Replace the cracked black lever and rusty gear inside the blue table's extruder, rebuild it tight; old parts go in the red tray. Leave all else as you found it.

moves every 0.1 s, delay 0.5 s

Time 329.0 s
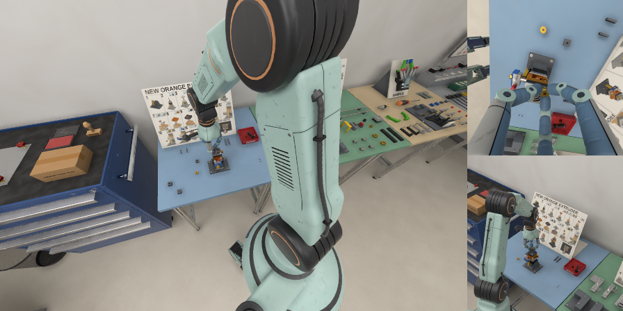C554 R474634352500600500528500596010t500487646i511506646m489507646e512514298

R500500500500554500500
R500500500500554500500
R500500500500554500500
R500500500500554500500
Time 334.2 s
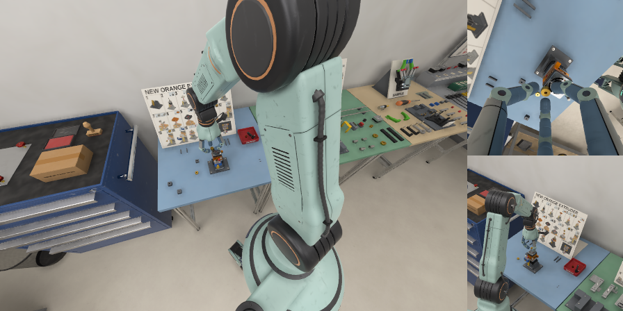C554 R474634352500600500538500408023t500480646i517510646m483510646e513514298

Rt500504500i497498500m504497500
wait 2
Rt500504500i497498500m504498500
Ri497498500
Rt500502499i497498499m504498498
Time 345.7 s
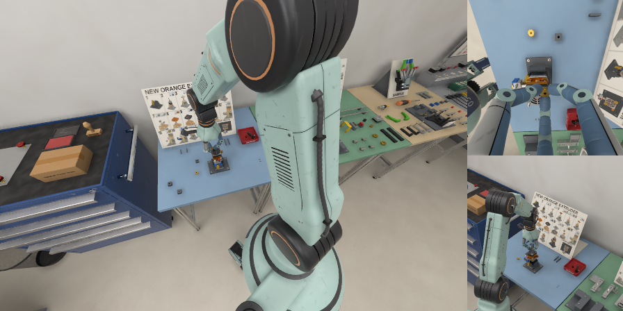C554 R474635352500600500556500583011t500487646i511507646m489506645e512514298

R500499500500554500500
R500499500500555500500
R500499500500554501500i493495496
R500500500500538501500
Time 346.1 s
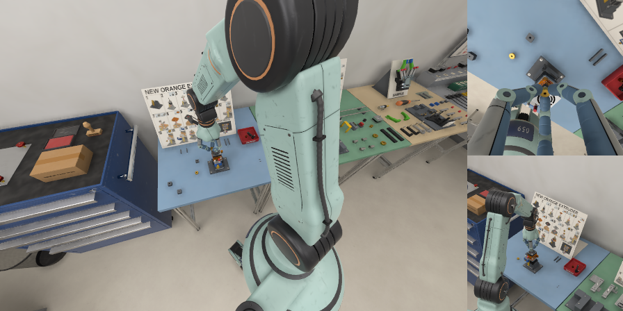C554 R474635352500600500597500524011t500487646i511507646m489506645e512514298

R500499500500516500500
Rt500504498i495497497m504495497
R499499500500500500500i495497498m503496498
Ri496498498
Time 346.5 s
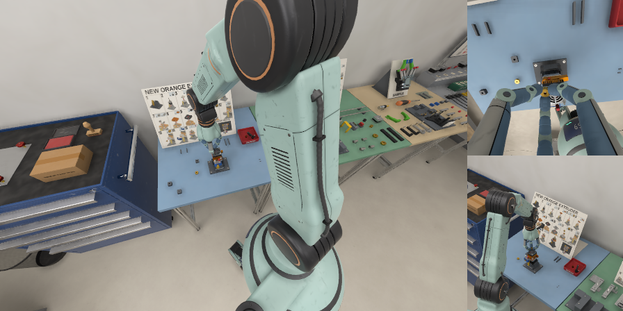C554 R474635352500600500579500439011t500487646i512507646m489506645e512514298

Rt500502499i498499499m502498499
Rt500499500i500500499m500501500
Rt500497500i502501500m498501500
R500500500t500496500i502501500m497502500
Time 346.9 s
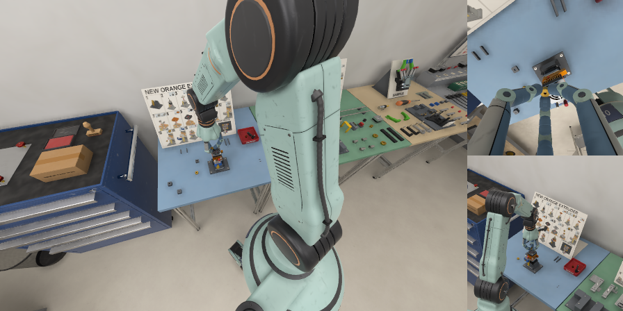C554 R474635352500600500575500434011t500487646i512507646m489506646e512514298

Rt500497500
Rm498501500
Rt500499500i501501500
Rt500499500i502501500m498501500
R500500500500484500500
R500500500500461499500t500499501m498501501
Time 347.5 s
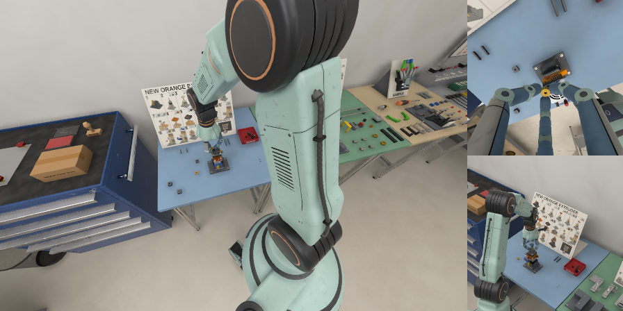C554 R474635352500600500575500434017t500483646i514508646m486508646e512514298

R500499500500448499500t500499501
R500499500500446500500
R500499500500446500500
R500500500500445500500
R500500500500445500500
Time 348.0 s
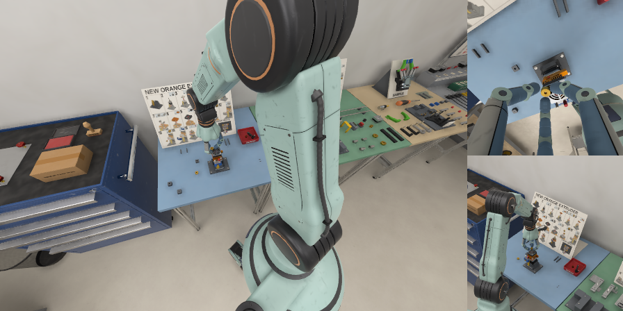C554 R474635352500600500586500448021t500482646i516509646m484509646e512514298

R501499500500445500500
R500499500500445500500
R500500500500445499500
R500500500500445499500
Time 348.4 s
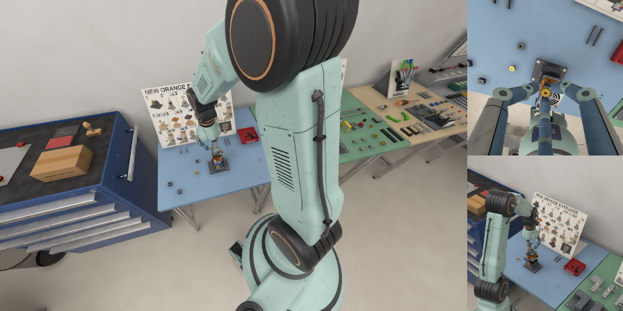C554 R474634352500600500596500527023t500481647i516509646m483510647e512514298

R500500500500445500500
R500500500500445500500
R500500500500445500500
R500500500500445500500
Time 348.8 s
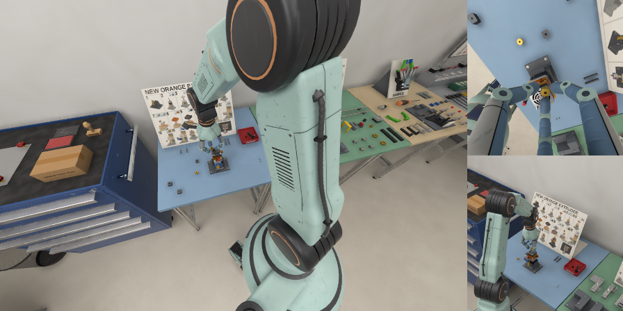C554 R474634352500600500545500589023t500481647i516509646m483510647e512514298

R500500501500446499500
R500500500500444499500
R500500500500445500500
R500500500500446500500
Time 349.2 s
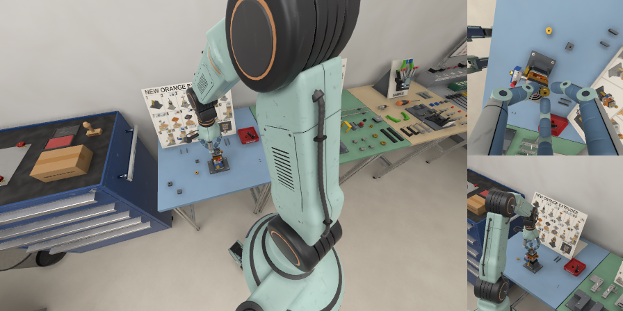C554 R474634352500600500463500593023t500481647i516509646m483510647e512514298

R500500500500446499500
R500500500500446499500
R500500500500445500500
R500500500500445500500
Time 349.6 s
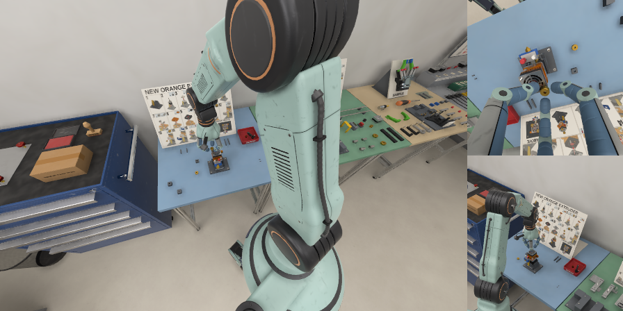C554 R474634352500600500403500525023t500481647i516509646m483510647e513514298

R500500500501445500500
R500500500501446500500
R500500500500445499500
R500500500500444499500
